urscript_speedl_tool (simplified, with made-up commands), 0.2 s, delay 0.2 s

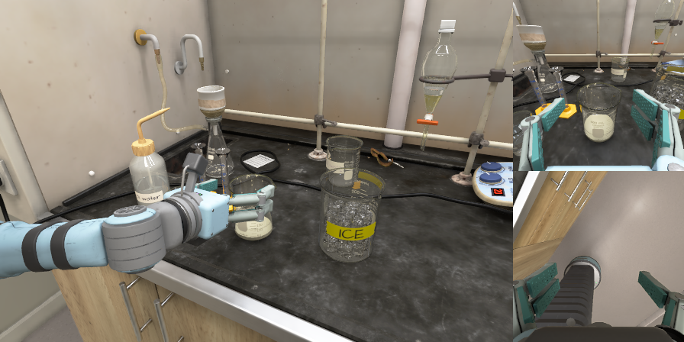R 263 194 -161, 0 100 0, 16 0 -99, 120. L -43 289 489, 47 25 85, 88 0 -48, 104. Camera 400, -2 46 89, 100 5 0

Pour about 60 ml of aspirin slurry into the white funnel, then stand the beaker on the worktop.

right: speedl(in_tool([0.000, 0.000, 0.000, 0.00, 0.00, 0.00]), a=5)
right: rq_move(0)
left: speedl(in_tool([0.049, 0.002, -0.056, 0.00, 0.00, 0.00]), a=5)
left: rq_move(35)
